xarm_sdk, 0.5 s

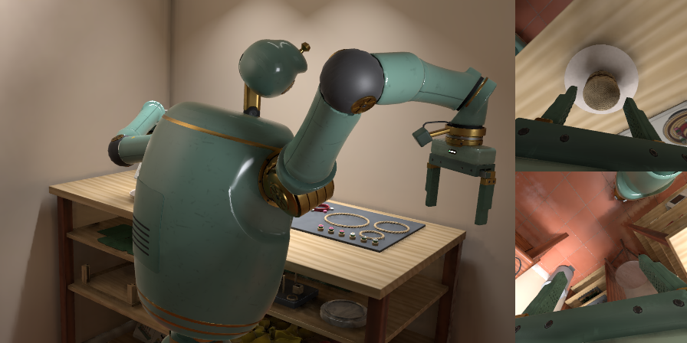R 324 -422 278, 0 0 -100, 0 100 0, 110. L 133 749 89, 0 0 -100, 41 91 0, 72. Base. Camera -490 -1164 565, 46 86 -22, 88 -47 5
right.set_servo_cartesian([323.8, -421.9, 278.1, 179.9, 0.0, 179.9])
right.set_gripper_position(850)
left.set_servo_cartesian([132.9, 748.7, 89.3, -179.9, 0.0, 156.0])
left.set_gripper_position(554)
base.move(0.0, 0.0, 0.0)

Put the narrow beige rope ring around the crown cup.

right.set_servo_cartesian([324.0, -422.2, 277.9, 179.9, -0.1, 179.9])
left.set_servo_cartesian([197.9, 663.4, 110.7, -179.9, 0.0, 155.9])
left.set_gripper_position(670)
